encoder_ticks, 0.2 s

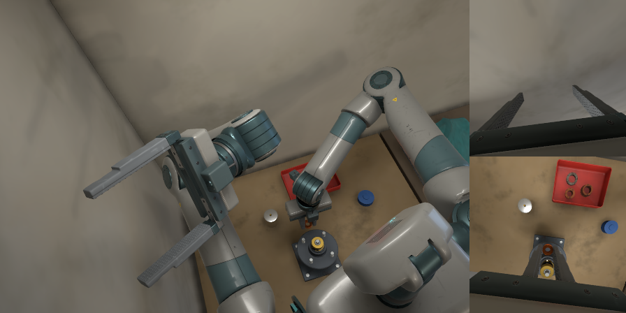R joints 86 20 -112 129 -109 75 -55, 393 -45 173, 1 0 -100, -21 -98 -1, 27. L joints 91 0 -26 125 -111 -83 -166, 238 323 946, -36 88 30, -60 3 -80, 128. Torso joints 857. Camera -9 212 1379, 53 -12 -84, -45 -88 -16
3029,2271,773,3519,811,2896,1427,27,3082,2045,1755,3474,783,1106,160,128,857

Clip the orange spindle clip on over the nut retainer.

3036,2242,794,3599,819,2934,1526,0,3082,2044,1755,3474,783,1106,160,128,857
